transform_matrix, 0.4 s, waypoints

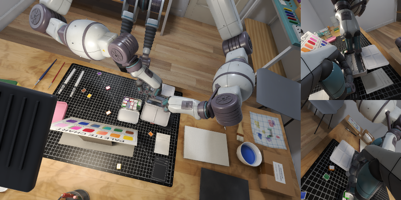R 596 192 62, 20 5 -98, 9 99 7, 0, tips 25 50 132, 31 66 136, 9 56 78. L 634 309 64, -20 -9 -97, -9 99 -8, 0, tips 24 -50 132, 28 -66 136, 9 -56 79. Base. Camera 948 177 654, -49 5 -87, -21 96 17
right matrix: -0.976 0.086 0.201 0.596 0.098 0.994 0.051 0.192 -0.195 0.070 -0.978 0.062; gripper: 0.000; thumb: 0.025 0.050 0.132; index: 0.031 0.066 0.136; middle: 0.009 0.056 0.078
left matrix: -0.975 -0.093 -0.203 0.634 -0.075 0.993 -0.094 0.309 0.210 -0.076 -0.975 0.064; gripper: 0.000; thumb: 0.024 -0.050 0.132; index: 0.028 -0.066 0.136; middle: 0.009 -0.056 0.079
base: 0.000 0.000 0.000

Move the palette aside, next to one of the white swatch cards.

right matrix: -0.975 0.079 0.206 0.591 0.091 0.994 0.053 0.260 -0.201 0.070 -0.977 0.044; thumb: 0.026 0.059 0.128; index: 0.030 0.055 0.129
left matrix: -0.974 -0.092 -0.205 0.631 -0.075 0.993 -0.091 0.381 0.212 -0.074 -0.975 0.049; thumb: 0.025 -0.059 0.127; index: 0.030 -0.057 0.130
